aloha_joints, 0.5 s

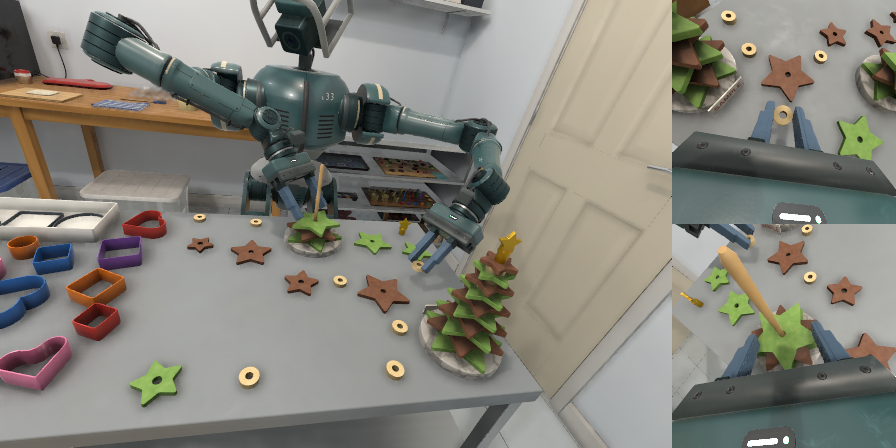R joints 117 32 -117 130 -128 43 75, 417 5 885, 50 50 -70, 71 -71 0, 73. L joints 94 58 -102 87 -53 48 -52, 563 221 853, 30 -65 -70, -91 -41 -1, 26. Torso joints 256. Base. Camera 1021 -86 1205, -84 22 -50, 17 98 15
[1.641, 1.012, -1.772, 1.524, -0.925, 0.840, -0.912, 0.24, 2.034, 0.558, -2.034, 2.275, -2.230, 0.753, 1.315, 0.66, 0.256, 0.000, 0.000, 0.000]

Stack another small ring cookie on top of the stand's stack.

[1.864, 1.012, -1.803, 1.789, -1.027, 0.843, -0.571, 0.21, 2.263, 1.032, -2.282, 2.402, -1.681, 0.502, 0.376, 0.61, 0.256, 0.000, 0.000, 0.000]
